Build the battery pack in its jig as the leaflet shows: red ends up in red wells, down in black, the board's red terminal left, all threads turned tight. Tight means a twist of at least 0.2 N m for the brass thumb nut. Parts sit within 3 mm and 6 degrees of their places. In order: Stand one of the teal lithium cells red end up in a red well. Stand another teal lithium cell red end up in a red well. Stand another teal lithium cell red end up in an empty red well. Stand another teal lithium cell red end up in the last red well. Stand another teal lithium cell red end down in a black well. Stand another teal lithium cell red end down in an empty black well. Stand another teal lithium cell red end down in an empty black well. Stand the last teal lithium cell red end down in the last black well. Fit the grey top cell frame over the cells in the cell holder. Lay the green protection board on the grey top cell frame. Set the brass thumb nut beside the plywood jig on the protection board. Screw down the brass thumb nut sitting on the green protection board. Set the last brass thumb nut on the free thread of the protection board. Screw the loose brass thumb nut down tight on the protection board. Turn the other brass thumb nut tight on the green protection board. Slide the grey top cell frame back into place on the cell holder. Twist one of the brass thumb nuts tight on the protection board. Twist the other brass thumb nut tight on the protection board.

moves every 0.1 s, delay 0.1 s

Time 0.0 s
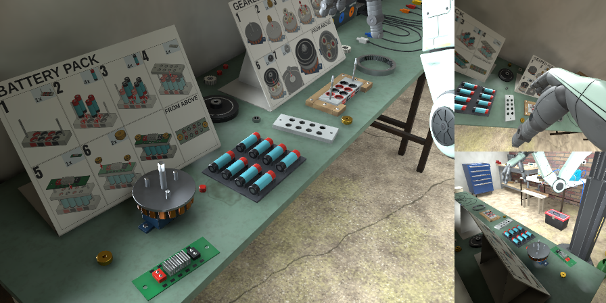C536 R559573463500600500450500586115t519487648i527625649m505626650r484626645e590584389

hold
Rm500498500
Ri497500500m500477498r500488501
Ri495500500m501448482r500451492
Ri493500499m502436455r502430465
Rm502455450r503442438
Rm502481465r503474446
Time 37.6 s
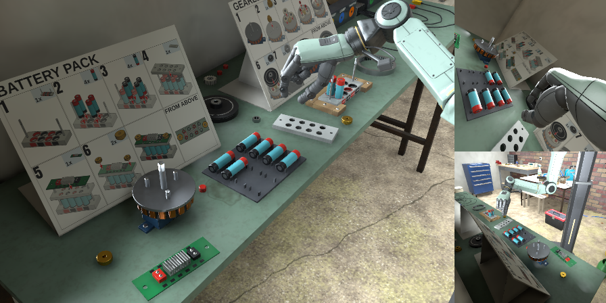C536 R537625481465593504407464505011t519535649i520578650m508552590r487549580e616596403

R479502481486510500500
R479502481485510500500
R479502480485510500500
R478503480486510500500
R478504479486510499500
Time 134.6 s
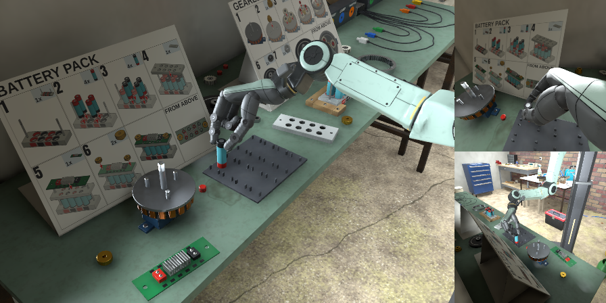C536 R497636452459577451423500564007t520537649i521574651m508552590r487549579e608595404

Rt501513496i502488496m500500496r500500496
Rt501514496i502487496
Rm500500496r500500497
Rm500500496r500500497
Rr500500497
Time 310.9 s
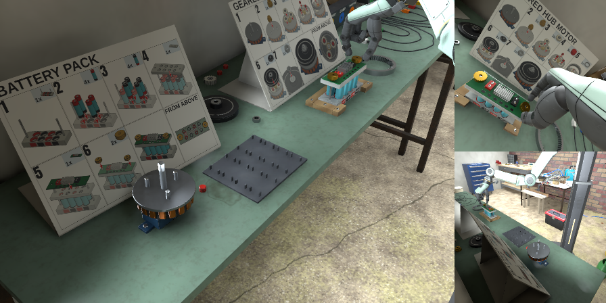C536 R590627545500600501422500563018t519531649i520582650m508553589r486548579e619581445

R480476475
R472487466499500501500
R468496462
R467499461
R472507467
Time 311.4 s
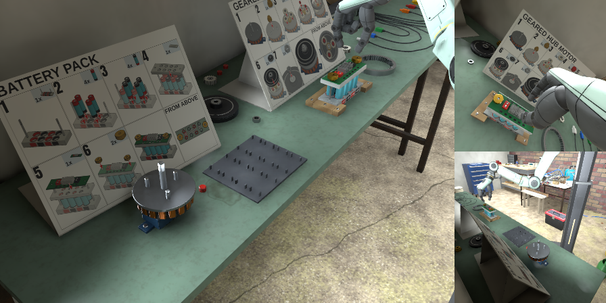C536 R578616531500600501423499563018t519531649i520582650m508553589r486548580e615587435

R480517476
R489521487
R496520495
R499513499
hold
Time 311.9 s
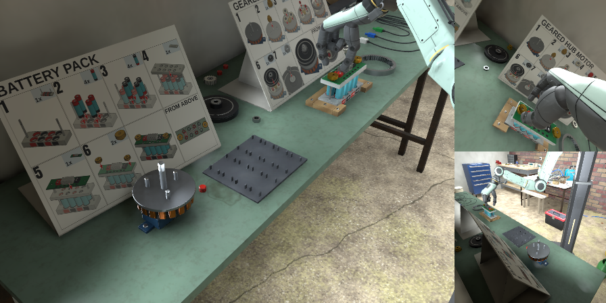C536 R569624519500600500423500563018t519531649i520582650m508553589r486548580e613591424

R500500500
hold
hold
hold
hold
R500505500
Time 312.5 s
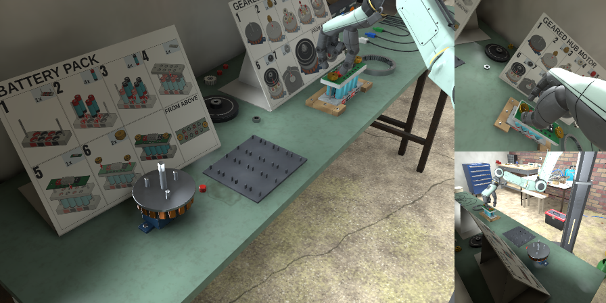C536 R569625519500600500422500563018t519531649i520582650m508553589r486548580e614591423

R500510500
R500512500
R500510500
hold
R500501500
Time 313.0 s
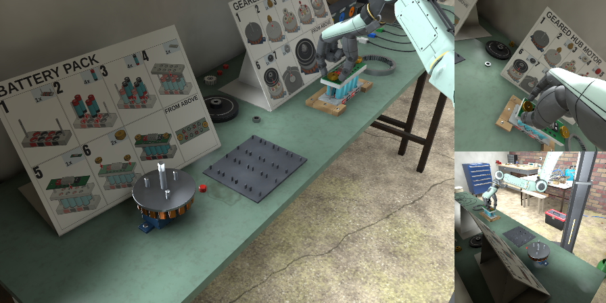C536 R569630519500600500422500563018t519531649i520582650m508553589r486548580e614592422

R500500500
hold
Rt500502500i500499500
Rt500506500i500496500
hold
Rt500505500i500495500
Rt500499500i500495500
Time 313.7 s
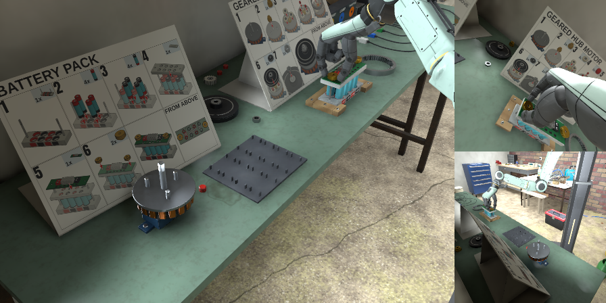C536 R569630519500600500422500563013t519534649i520580650m508553589r486548580e614592422

Rt500501500i500499500
Rt501506499i501496499m500500499r500500499
Rt501508498m500499496r501500496
Rt501508498i501495499
Rm500500496r500500496
Rm500500496r500500497
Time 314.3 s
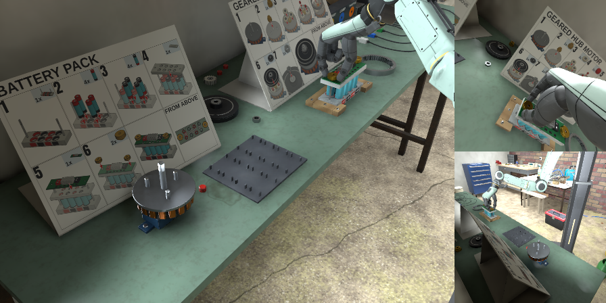C536 R569630519500600500422500563010t520536649i521578650m508552586r487548576e614592422

Rm500500496r500501497
Rm500500497
hold
Rm500501498r500501498
hold
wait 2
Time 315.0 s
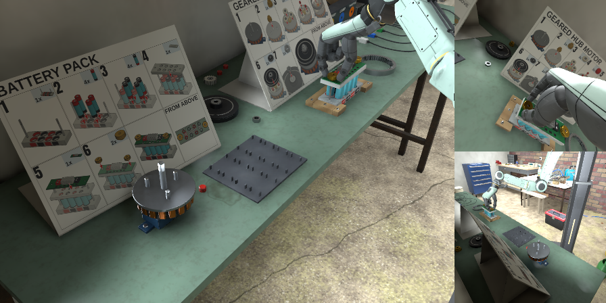C536 R569630519500600500422500563011t520536649i521578650m509553580r487550571e614592422

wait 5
Rt500502499i500498499m500500502r500500501
Rt500496500i500504500m500500503r500500503
Rt498496500i502505500m500500504
Rt492498500i508502500m500500503r500499503
Rt486503500i514497500m500500503r500499503
Rt484508500i515492500
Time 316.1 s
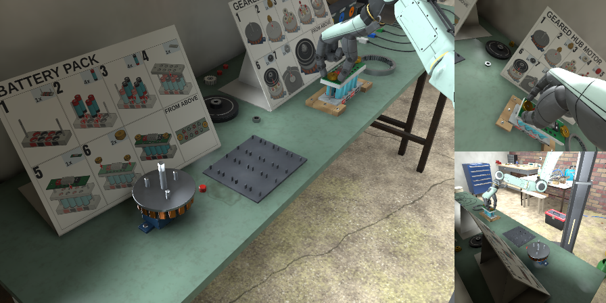C536 R569630519500600500422500563016t517532649i524582650m509553584r487550574e614592422

Rt489509500i510491500m500500502r500500502
Rt497509500i503492500
Rt503509500i497493499m500500501r500500501
Rt506510499i495493498r500500501
Rt506507499i496496499m500500501
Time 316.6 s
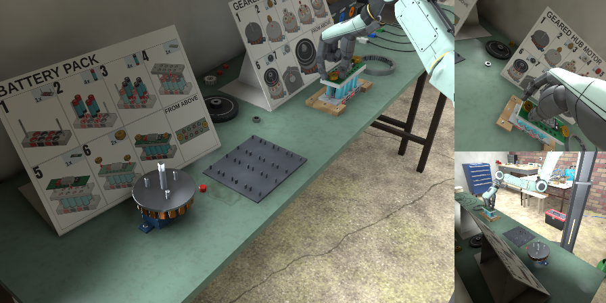C536 R569630519500600500423500563002t502540650i538570650m509553586r487549577e614592422

Rt505504499i496497499r500500501
Rt506503499i496498499
Rt508502499i495499499
Rt509502499i493500499m500501501
Rt511502499i492499499
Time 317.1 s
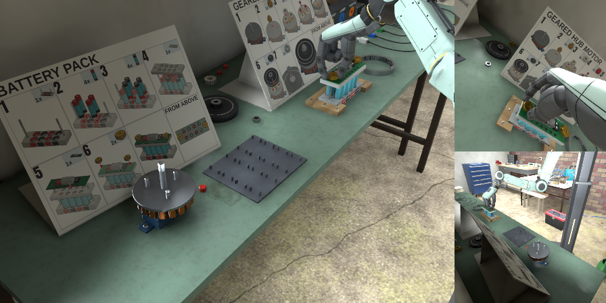C536 R569630519500600500422500563003t507541649i533572650m509553587r487549578e614592422

Rt512503499i492498499
Rt511505498i493496498
Rt509506498i496496499r500500501
Rt505499499i498502500
Rt503496500i499505500
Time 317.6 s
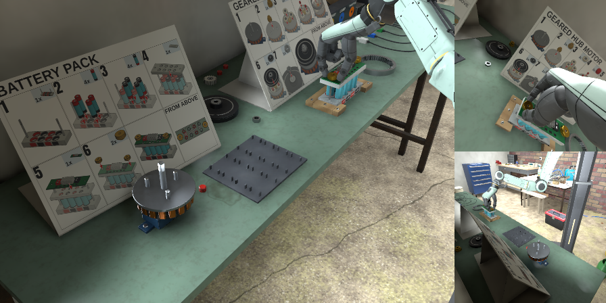C536 R569630519500600500422500563011t519536649i521577650m509554588r487549578e614592422

Rt501496500i499505500
Rt495497500i504503500
Rt487501500i512499500
Rt482507500i517494500
Rt484510500i514491500
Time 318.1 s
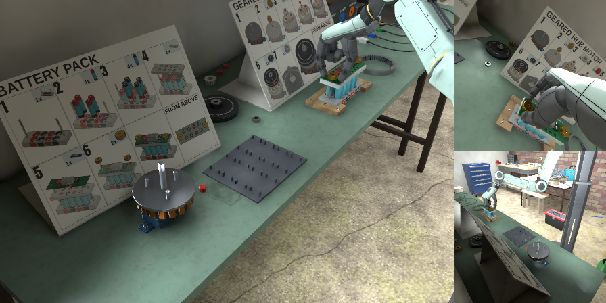C536 R569630519500600500422500563017t515532649i526582650m509554588r487549579e614592422

Rt492509500i506492500
Rt501509499i499492499
Rt506509499i495492498
Rt507507500
Ri496497499
